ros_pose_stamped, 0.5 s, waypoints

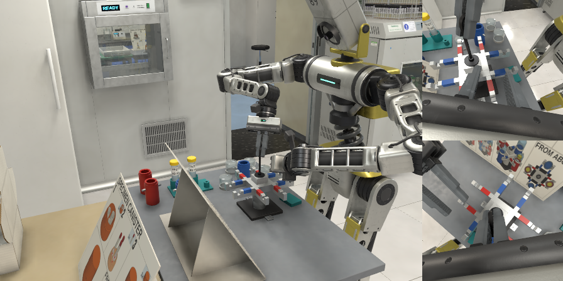R 360 -11 209, 36 39 -85, 74 -68 0, 5. L 334 75 180, -22 -82 -53, -91 36 -18, 41. Base. Camera 959 1024 722, -35 -86 -36, -92 39 -3
right_pose: {position: {x: 0.3596, y: -0.0106, z: 0.2090}, orientation: {x: -0.880, y: -0.388, z: -0.251, w: 0.110}}
right_gripper: {position: 0.0054}
left_pose: {position: {x: 0.3338, y: 0.0751, z: 0.1799}, orientation: {x: 0.456, y: -0.747, z: 0.335, w: 0.349}}
left_gripper: {position: 0.0405}
base: {forward: 0.0000, left: 0.0000, turn_left: 0.000}

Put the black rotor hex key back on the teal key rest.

right_pose: {position: {x: 0.3583, y: -0.0110, z: 0.2257}, orientation: {x: -0.867, y: -0.411, z: -0.261, w: 0.110}}
right_gripper: {position: 0.0000}
left_pose: {position: {x: 0.3349, y: 0.0729, z: 0.1820}, orientation: {x: 0.456, y: -0.747, z: 0.337, w: 0.347}}
base: {forward: 0.0001, left: 0.0001, turn_left: 0.000}
